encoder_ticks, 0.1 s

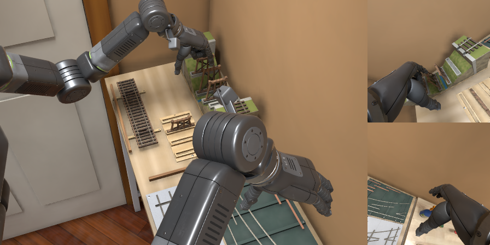R joints 97 34 -73 88 -114 89 -130, 571 -157 361, 0 0 -100, 100 0 0, 96, tips 15 -12 123, 21 106 124, 4 106 125, -13 107 122, -28 104 102. L joints 32 30 5 96 23 -93 7, 528 410 156, 0 0 -100, -98 -19 0, 62, tips 15 6 124, 15 -99 126, 6 -43 74, -10 -39 64, -22 -39 58. Torso joints 383. Base. Camera 365 -481 964, 9 64 -76, 99 -15 -1
3155,2440,1220,3047,750,3055,569,96,15,-12,123,21,106,124,4,106,125,-13,107,122,-28,104,102,2408,2386,2107,3144,2314,994,2126,62,15,6,124,15,-99,126,6,-43,74,-10,-39,64,-22,-39,58,383,0,0,2048

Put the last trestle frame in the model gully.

3155,2440,1220,3047,750,3055,569,96,15,-12,123,21,106,124,4,106,125,-13,107,122,-28,104,102,2334,2341,2099,3248,2275,974,2168,62,15,5,124,15,-99,126,6,-44,73,-10,-40,65,-21,-39,59,383,0,0,2048
